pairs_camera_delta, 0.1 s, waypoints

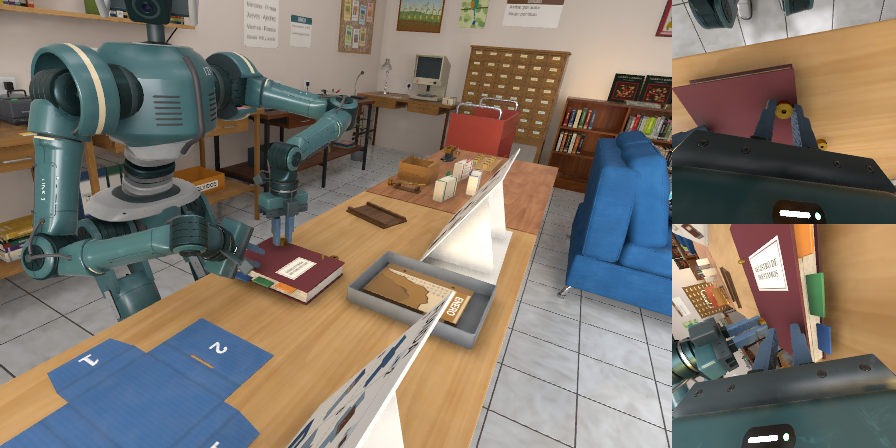R -177 73 894, 38 26 89, -34 93 -12, 19. L -133 37 1004, -8 91 40, 79 -19 58, 23. Base. Camera 493, 8 -91 -40

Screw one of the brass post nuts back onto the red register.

R: position x=-1 y=+3 z=+1 rotation rx=-0.3 ry=-0.3 rz=+0.6 grip=+1 | L: position x=+1 y=+0 z=-1 rotation rx=-2.3 ry=+26.4 rz=+11.5 grip=-5 | base forward=-1 left=+0 turn_left=+0.0
